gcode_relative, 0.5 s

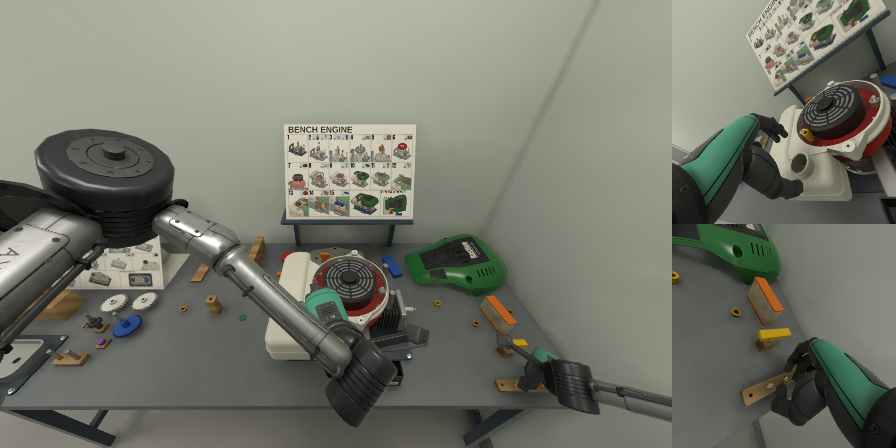R 320 -474 59, -1 0 -100, 67 -74 -1, 9, tips 18 30 106, 18 65 108, 6 43 74, -10 40 66, -22 39 59. L 349 23 274, 31 16 -94, -88 -32 -34, 69, tips 15 -5 124, 24 -89 126, 6 -89 125, -10 -40 66, -21 -39 60. Base. Head 0 35. Camera 95 0 703, 81 0 -59, 0 -100 0

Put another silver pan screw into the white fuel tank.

T1 G91 G1 X-3.2 Y-2.9 Z-21.4 A-0.2 B0.0 C-0.3 S9.2
T2 G91 G1 X0.0 Y0.0 Z0.0 A0.0 B0.0 C0.0 S69.2
